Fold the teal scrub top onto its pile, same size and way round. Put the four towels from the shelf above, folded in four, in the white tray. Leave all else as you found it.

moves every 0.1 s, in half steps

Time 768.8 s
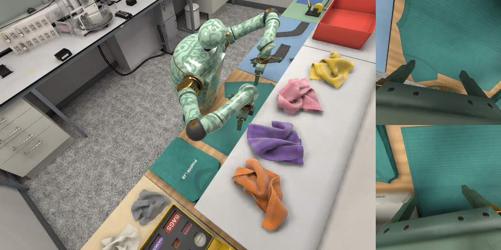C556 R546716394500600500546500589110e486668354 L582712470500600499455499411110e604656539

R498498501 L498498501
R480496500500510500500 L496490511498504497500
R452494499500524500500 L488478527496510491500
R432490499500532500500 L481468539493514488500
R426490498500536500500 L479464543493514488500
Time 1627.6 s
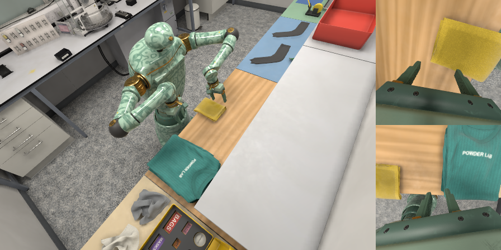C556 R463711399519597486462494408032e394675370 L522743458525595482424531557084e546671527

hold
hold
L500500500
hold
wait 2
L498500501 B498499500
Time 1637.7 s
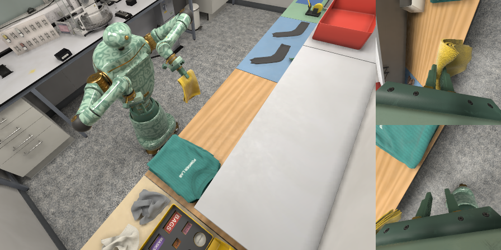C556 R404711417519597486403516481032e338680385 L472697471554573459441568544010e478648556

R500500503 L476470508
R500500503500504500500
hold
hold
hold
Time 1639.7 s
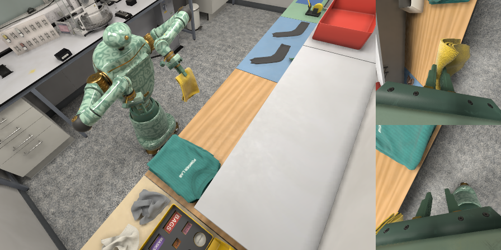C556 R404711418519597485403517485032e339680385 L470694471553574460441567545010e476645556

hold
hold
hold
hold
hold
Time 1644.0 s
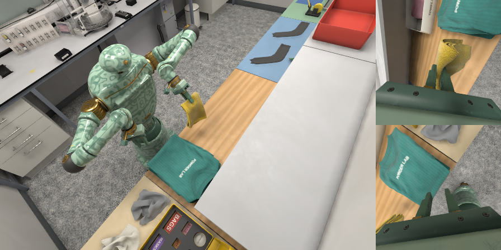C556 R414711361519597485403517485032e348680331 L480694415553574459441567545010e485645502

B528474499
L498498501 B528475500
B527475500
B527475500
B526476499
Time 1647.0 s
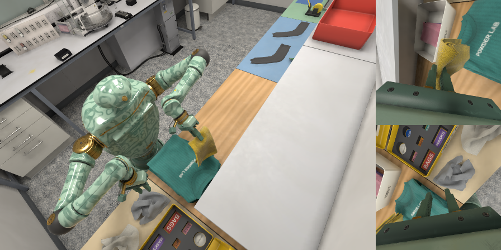C556 R423711304519597485403517485032e357680272 L490694357553574459441567545010e496645443

B507494500
B507494500
B507493500
B508492500
B508492500
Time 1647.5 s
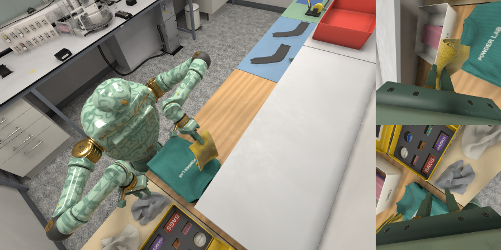C556 R424711299519597485403517485032e358680267 L490694352553574459441567545010e497645437

B508493500
B508493500
B508493500
B508493500
B508493499
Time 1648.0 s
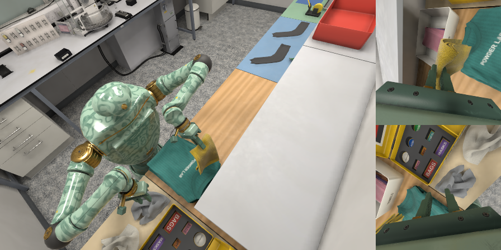C556 R425711293519597485403517485032e359680261 L492694346553574459441567545010e498645432

B508493499
B507493500
B507493500
B506494500
B506495500
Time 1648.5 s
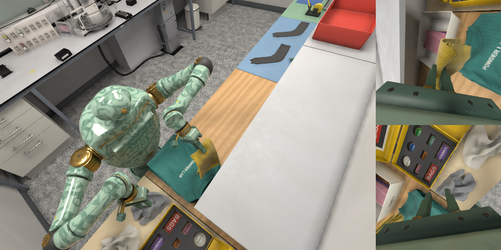C556 R426711288519597485402517486032e360680256 L492694341553574459441567545010e499645426

B505495500
B505496500
B504496500
B503497500
B502498500
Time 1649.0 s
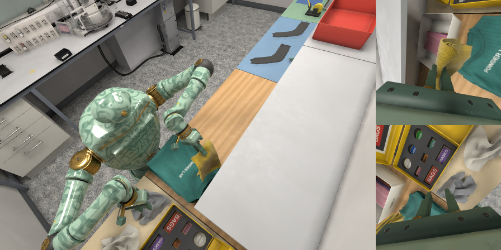C556 R426711285519597485402517486032e360680253 L493694338553574459441567545010e499645423

B502499500
hold
hold
B500499500
hold
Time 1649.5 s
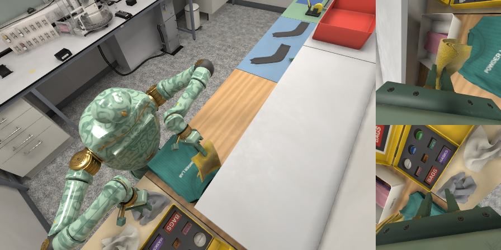C556 R427711285519597485402517486032e361680252 L493694338553574459441567545010e499645423

B501499500
B502498500
B503498500
B503498500
B503497500
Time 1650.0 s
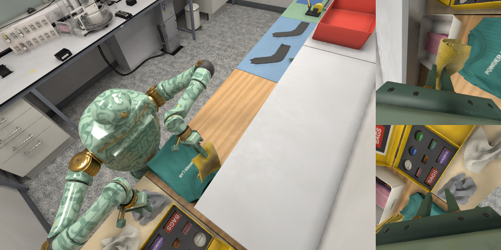C556 R427711283519597485402517486032e361680251 L493694336553574459441567545010e500645421

B503497500
B503497500
B503497500
B504496500
B504496500
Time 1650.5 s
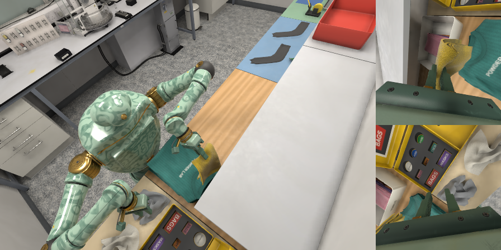C556 R427711281519597485402517486032e361680249 L494694334553574459441567545010e500645419

B504496500
B504497500
B504497500
B504496500
B504496500
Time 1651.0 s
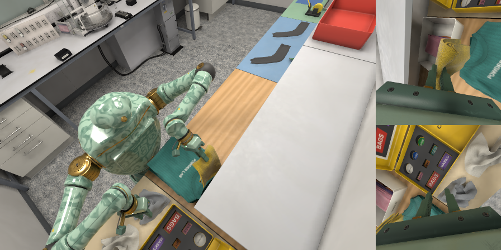C556 R428711278519597485402517486032e362680246 L494694331553574459441567545010e500645416

B503497500
B503497500
B503497500
B503497500
B503498500
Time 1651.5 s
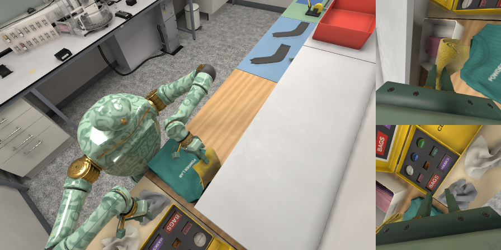C556 R428711275519597485402517486032e362680243 L494694329553574459441567545010e501645414

B502498500
B502498500
hold
hold
hold
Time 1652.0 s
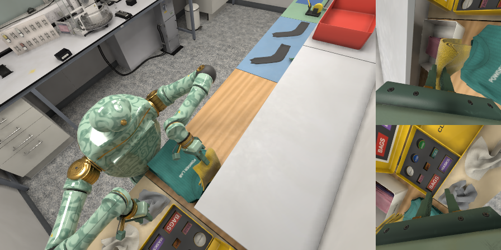C556 R428711275519597485402517486032e362680242 L495694328553574459441567545010e501645413

hold
hold
hold
hold
hold
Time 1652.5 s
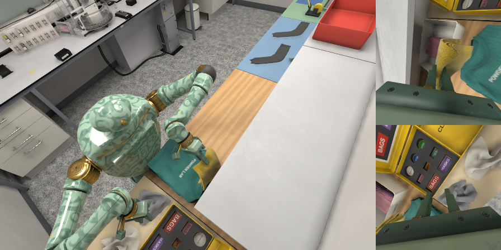C556 R428711275519597485402517486032e362680242 L495694328553574459441567545010e501645413

hold
hold
hold
hold
hold
